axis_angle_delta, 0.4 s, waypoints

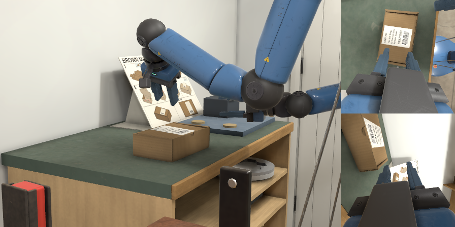R 418 -91 140, 98 18 -7, 7 1 100, 40. L 518 84 178, 14 -58 -80, -98 4 -20, 42. Base. Camera -188 1291 371, 49 -86 -17, -87 -50 1

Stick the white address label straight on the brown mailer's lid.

right position: 0.0 0.0 0.0; rotation: -0.42 0.23 -0.88 0.6
left position: 0.0 0.5 0.5; rotation: 0.43 -0.64 -0.63 0.1
base: 0.0 0.0 0.0
